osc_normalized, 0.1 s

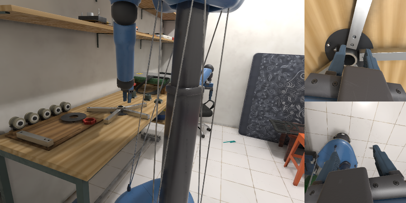R 199 -523 127, 0 0 -100, -57 -82 0, 76. L 499 0 84, 1 0 -100, -97 -24 -1, 42. Base. Camera -716 576 483, 80 -53 -29, -54 -84 5

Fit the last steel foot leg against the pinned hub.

[0.000, 0.000, 0.000, 0.000, 0.000, 0.000, -0.62, -0.073, 0.156, 0.002, -0.005, 0.009, 0.131, 0.11, 0.000, 0.000, 0.000]
